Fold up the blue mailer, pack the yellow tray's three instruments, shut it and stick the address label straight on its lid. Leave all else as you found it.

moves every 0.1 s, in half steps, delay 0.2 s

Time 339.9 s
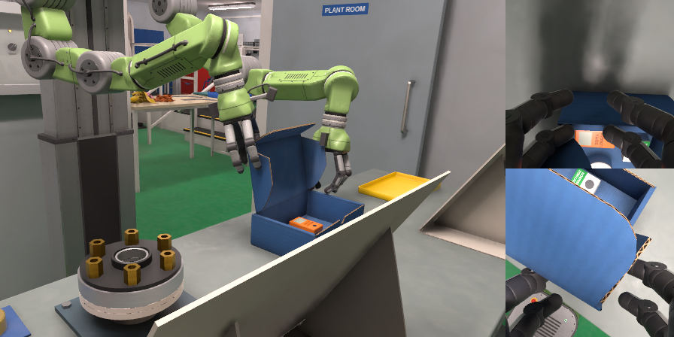C517 R499559454529596498491500400058t518464647i518538647m482536647r482465647e412519487 L545583490491599488581500441030t518523646i518477647m482478646r482521646e488518543

R543508471502500516500i500495500
R541514472501500519500i500495499 Lr500506502
R536516476501500519500i500495499 Lm500484505
R527516481499500515500t500501500i500495499 Lr500507502
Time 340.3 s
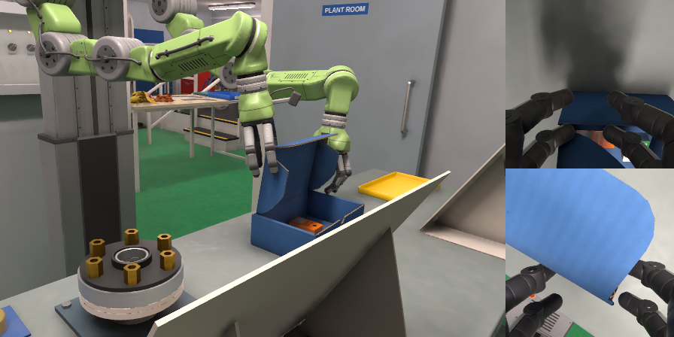C517 R507560448520598499491501400057t518464647i518537647m482536647r482465647e424512481 L545583490491599488581500441030t518523646i518477647m482478646r482521646e488518543

R515510490499500509500i500495499
hold
R502502499t500502500i500494499 Lm500484504r500508501
hold
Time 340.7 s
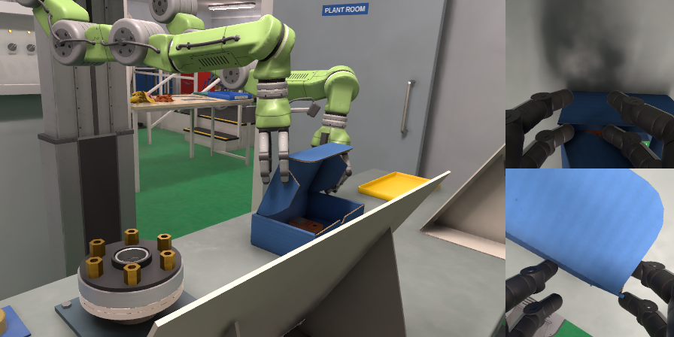C517 R511562445510599499491500400057t518464647i518537647m482536647r482465647e434503477 L545583490491599488581500441030t518523646i518477647m482477647r482521646e488518543

Lr500508502
R504504499500500500500 L489530504505500496500
R506504498t500502500i500494499 L488530502509500495500m500483505
R506504498501500502500t500502500 L490530502511500494500r500507502
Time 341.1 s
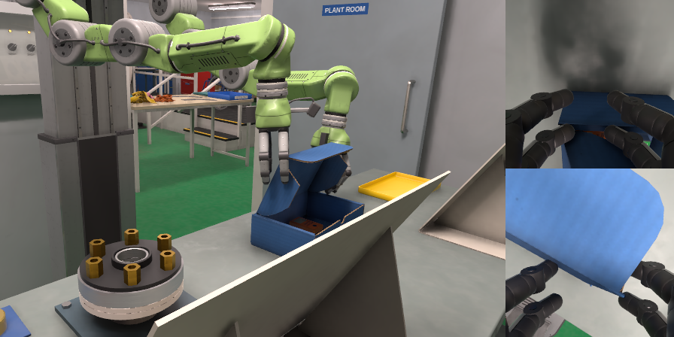C517 R511562445511599499491500400057t518464647i518536647m482536647r482465647e434503477 L545583490491599488581500441030t518523646i518477647m482478646r482522646e488518543

R504504499 L490530502511502494500
R506506498499500503500 L488530502509500495500m500482505r500508502
Ri500493499 L489530504509500495500
R504504499
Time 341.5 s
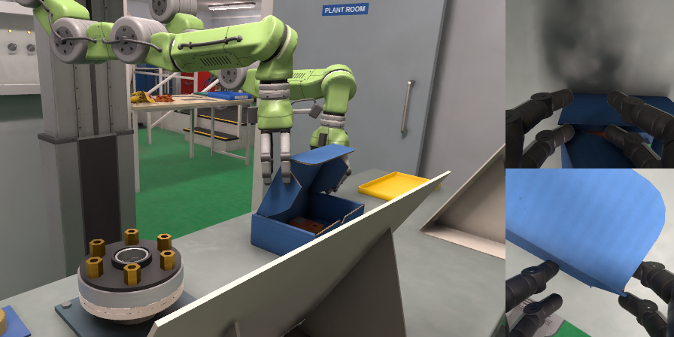C517 R512562445510600500492500400056t518465647i518536647m482536647r482465647e436502476 L544583490495600492580500441030t518523646i518477647m482478646r482523646e487518542

Lr500507502
Rt501501500
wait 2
R506506498 Lr500506502
R507508495501500502500
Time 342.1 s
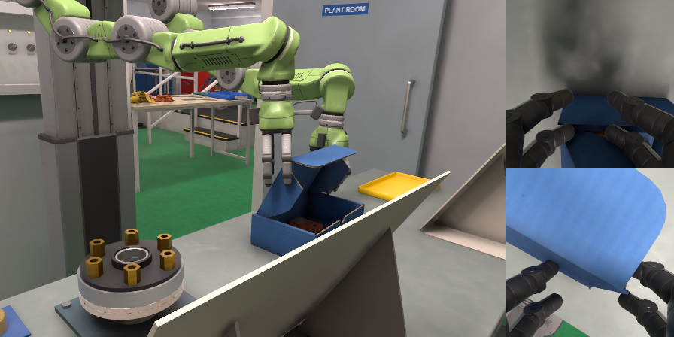C517 R512563444509600499491500400055t518465647i518536647m482536647r482465647e436501476 L544583490496600494581500441030t518523646i518477647m482478646r482523646e486518541

R509510495 Lm500481504
R509510495499500503500
R509512495
R507512495
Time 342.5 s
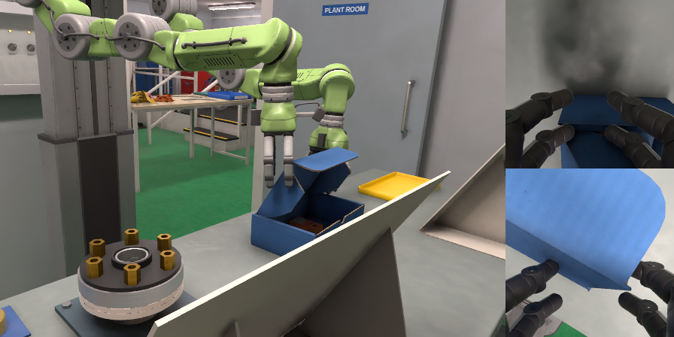C517 R513564443509600500492500400055t519465646i518536647m482536647r482465647e438500475 L544582490496600494581500441030t518523646i518477647m482478646r482523646e486518541

R507512495
R507512495
R507512495499500498500
R506512498e502512499 Le492510501
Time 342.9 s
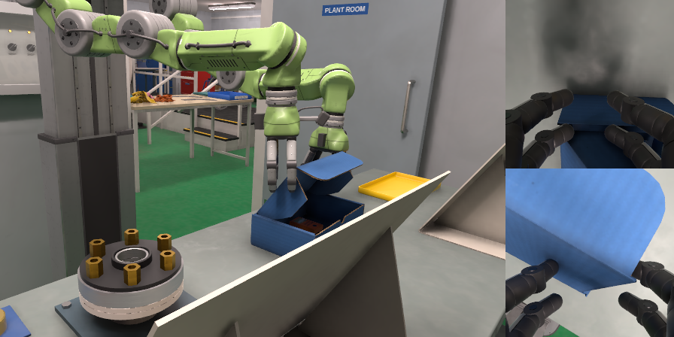C517 R515565442508600499492500400055t519465646i518536647m482536647r482465647e440498474 L544583490496600494581499441030t518523646i518477647m482477646r482523646e486518541

R506512498e502514499 Le492508501
Ri500493499e502506499
Rt500501501
hold
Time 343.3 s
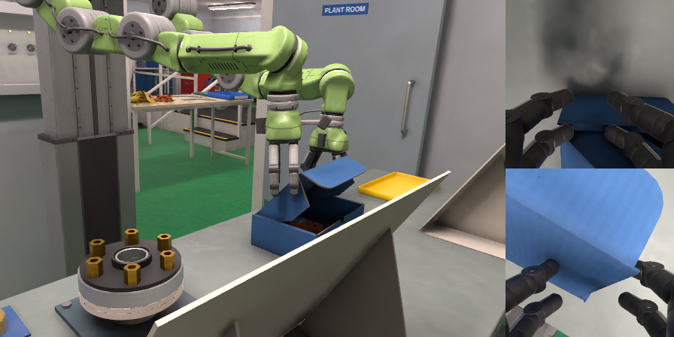C517 R516567442509600500491500400055t519465646i518536647m482536647r482465647e440500474 L544583490496600494581499441030t518523646i518477647m482477646r482523646e486518541

Lr500506503
R503510497499500498500
R510520488498500494500
R515530482497498493500t500501500 Lr500506502
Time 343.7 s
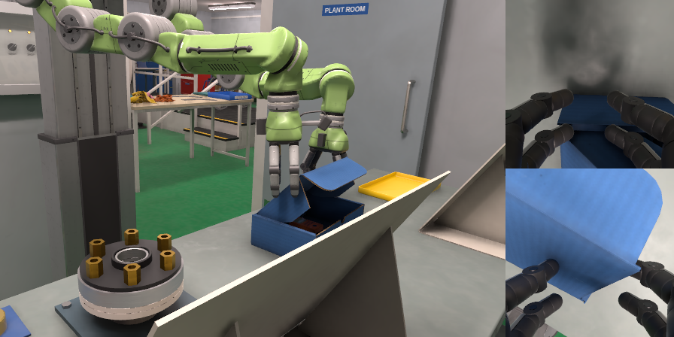C517 R516567441509600500491501400055t519465647i518536647m482536647r482465647e441500474 L544582490496600494581499441030t518523646i518477647m482477646r482523647e486518541

R517534477497498493500
R514532475497500493500t499502499
R512528474497500493500 L489532506m500482505
R507518478498500494500t500504499i500497500
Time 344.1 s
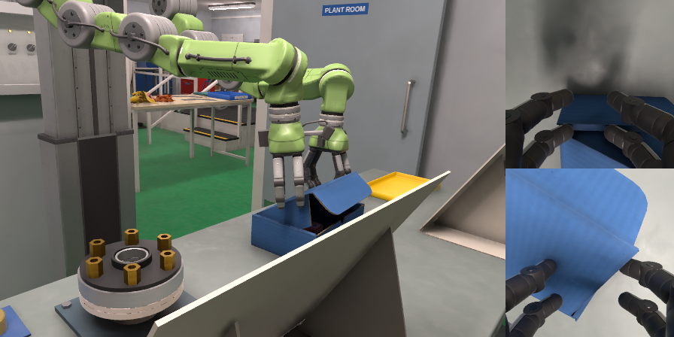C517 R519573438514599500492501400055t518462647i518533646m482536647r482465647e441500472 L544582490497600494581499441030t518523646i518477647m482477646r482522647e486518541

R500504487t500504499i500501500 Lr500507502
R493486498t501504499i500505501
R487470505t501503500i500506501
R483454511
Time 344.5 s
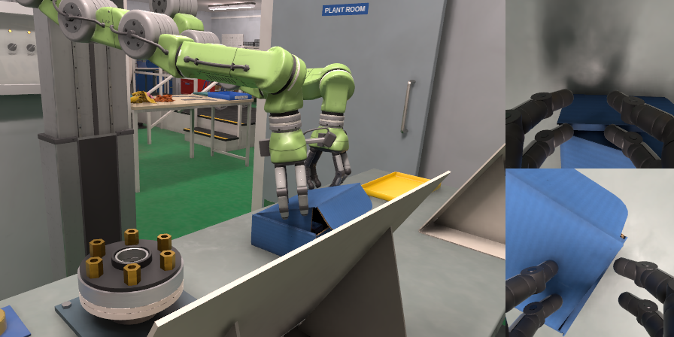C517 R520575435517599499493500400049t518465646i518530646m482536647r482465647e442499469 L545582490496600494581499441030t518523646i518477647m482477647r482523647e486518541

R477442519 Lm500483504
R477440525500500500500
R479446525t500498500 Lr500507501
R485460518
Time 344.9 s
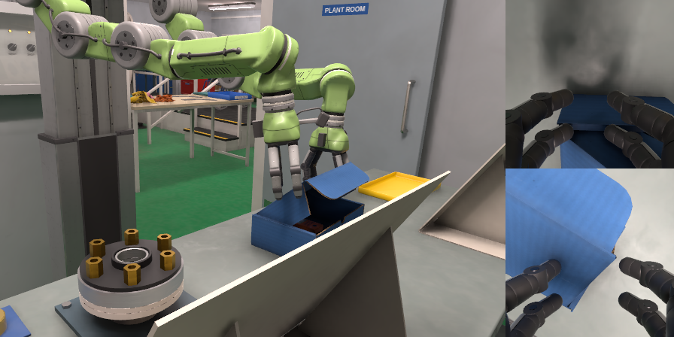C517 R516565437518598498492500400052t519467646i518535647m482536647r482465647e437504472 L545582490496600494581500441030t518523646i518477647m482477647r482523647e486518541

R493480509
hold
R500500500
hold
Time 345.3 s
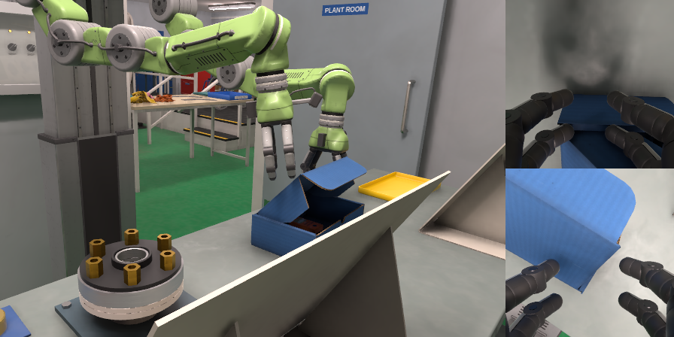C517 R514558440518598498492499400054t519465646i518535647m482536647r482465647e433506475 L544582490496600494581500441030t518523646i518477647m482477647r482523647e486518541

hold
L489532506
R496502501 L486532507 B501500500
R493502503 L482532509r500505502 B504500500
R489500504 L478532510 B506501501
R487500505 L474532512 B508501501
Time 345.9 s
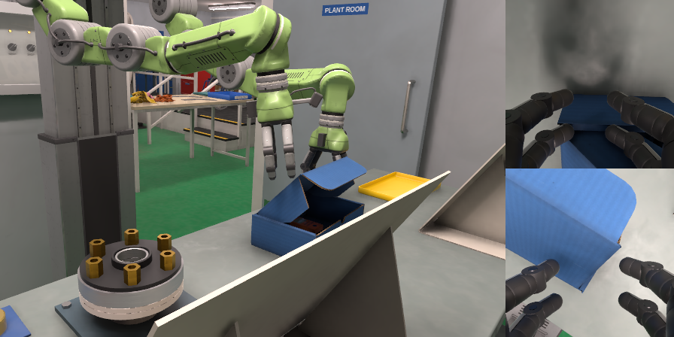C517 R513558441518598498492500400054t519465646i518535647m482536647r482465647e433505475 L544582490496600494581500441030t518523646i518477647m482477647r482524647e486518541

R483504506 L473532514 B509501501
R480502510 L470532517 B511501501
R476502511 L466532517m500481504 B513502501
R473500514 L463532520r500504501 B514502501
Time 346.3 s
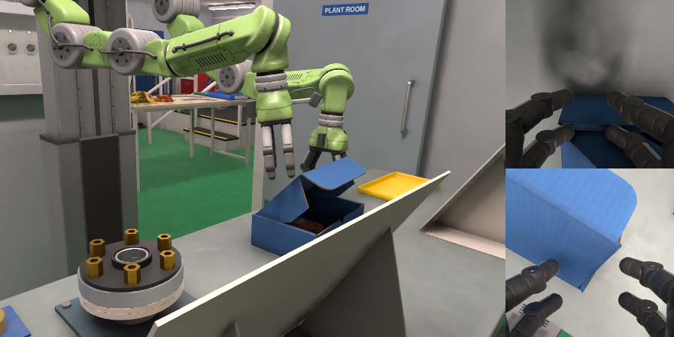C517 R513558441518598498493500400054t519465646i518535647m482536647r482465647e434508475 L544582490496600494581499441030t518523646i518477647m482478647r482524647e486521541

R473502514 L463532520 B515502501
R471502515 L461532521504502500500r500503501 B516502501
R469500514501502502500 L459532522 B517502501
R469500514 L459532522 B517502501
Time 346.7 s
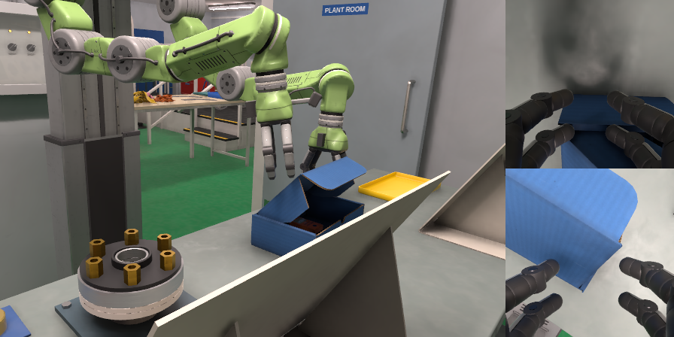C517 R513558441518598498493500400054t519465646i518535647m482536647r482465647e434512474 L544582490497600493581499441030t518523646i518477647m482478646r482524647e486526542

R470502516 L459532522 B517502502
R471502515 L459532522 B516502502
R471500515 L461532521r500502501 B516502501
R471500515 L462532523m500480504 B515502501
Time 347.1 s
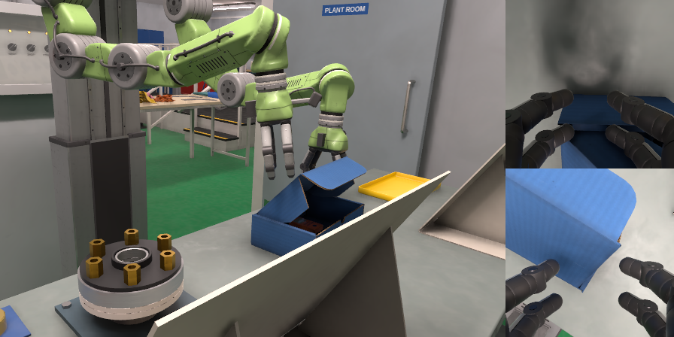C517 R513558441518598498492500400054t519465646i518535647m482536647r482465647e435515474 L544583490497600493581499441030t518523646i518477647m482478646r482524647e487530542

R473500514 L463532520 B515502501
R477502513 L466532519 B513502501
R478502510 L468532518 B512501501
R482502509 L472532517r500501502 B510501501
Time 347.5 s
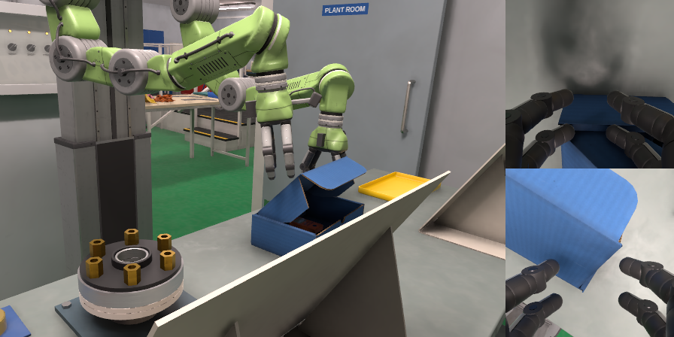C517 R513558441518598498493500400054t519465646i518535647m482536647r482465647e435518473 L544583490497600493581499441030t518523646i518477647m482478646r482524647e487534542

R484500508 L474532516 B509501501
R489500504 L477532513 B507501501
R491500505 L481532513 B505500500
hold
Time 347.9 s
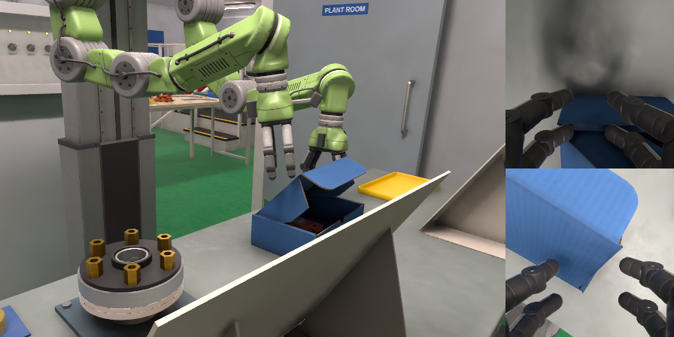C517 R514558441518598498493500400054t519465646i518535647m482536647r482465647e436519473 L544583490497600493581499441030t518523646i518477647m482477646r482523647e488535542

R498500501
hold
Lm500482505r500502501
hold
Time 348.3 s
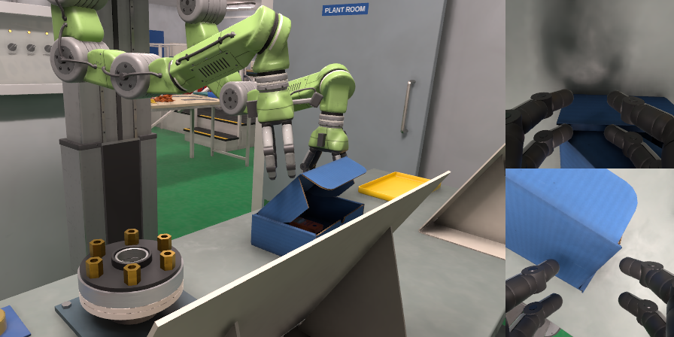C517 R514558441517598498493500400054t519465646i518535647m482536647r482465647e436519472 L544583490497600493581499441030t518523646i518477647m482476646r482523647e488536542

L488532507507502502500
hold
hold
R506498500502518499500t500497500i500503500m500502500r500497500 L500500500500500500500
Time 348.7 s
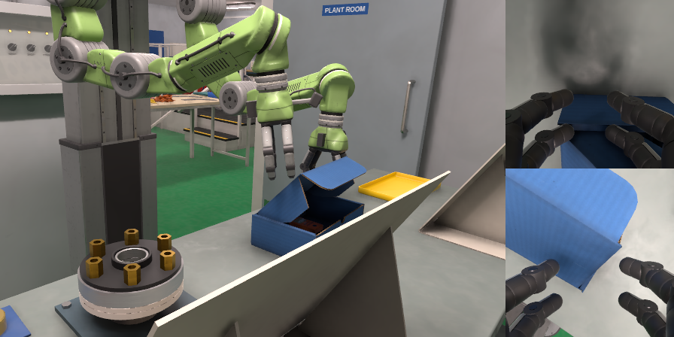C517 R513558441517598499493500400054t519465646i518535647m482536647r482465647e436519472 L544583490496600494581499441030t518523646i518477647m482477646r482524647e488536542

R513496500504536500500 Lm500480505
R517496500504548500500t500495500i500505500m500505500r500495500
R515494501504550500500t500497500i500502500m500503500r500498500 Lm500506498r500499500
R513492501504550500500t500495500i500505500m500505500r500495500 Lm500516496
